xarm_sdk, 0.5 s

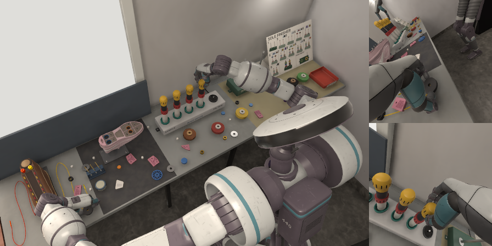R 786 -183 260, 3 0 -100, 100 0 3, 34, tips 19 31 152, 34 85 154, 9 86 154. L 524 667 3, 1 0 -100, -9 100 0, 27, tips 24 -25 134, 25 -91 136, 9 -55 93. Base. Camera -110 476 1403, 50 -30 -81, -51 -86 1
right.set_servo_cartesian([785.6, -182.8, 259.6, 178.5, 0.0, 90.2])
right.set_gripper_position(241)
right.move_thumb(18.8, 31.2, 152.4)
right.move_index(34.4, 84.9, 154.1)
right.move_middle(8.9, 85.7, 153.7)
left.set_servo_cartesian([524.2, 666.8, 2.9, 179.8, 0.3, -174.6])
left.set_gripper_position(193)
left.move_thumb(23.6, -25.5, 134.0)
left.move_index(24.8, -91.0, 135.8)
left.move_middle(8.8, -54.6, 92.6)
base.move(0.0, 0.0, 0.0)

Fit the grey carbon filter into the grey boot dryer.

right.set_servo_cartesian([785.6, -183.0, 258.4, 178.5, 0.0, 90.2])
right.set_gripper_position(132)
right.move_thumb(25.8, 74.1, 135.6)
right.move_index(31.2, 63.5, 147.4)
right.move_middle(8.0, 63.8, 145.1)
left.set_servo_cartesian([524.2, 666.4, 2.0, 179.7, 0.3, -174.6])
left.set_gripper_position(70)
left.move_thumb(24.2, -35.6, 131.0)
left.move_index(25.7, -81.2, 132.9)
left.move_middle(8.9, -54.2, 86.0)
base.move(-0.2, -0.1, 0.0)
